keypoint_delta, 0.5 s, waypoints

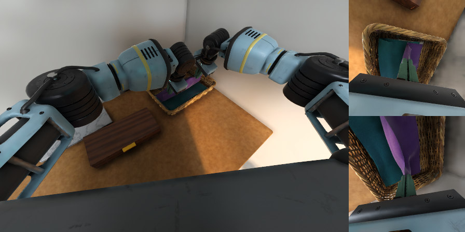R 118 426 540, -16 94 30, -56 -34 76, 2. L -21 426 427, -21 94 26, -57 -33 75, 2. Base. Head -7 56. Camera 507, 0 83 56, 100 0 0

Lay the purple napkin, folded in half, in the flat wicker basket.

R514530482507501491512506484 L515530480512507486507502493 B500500500
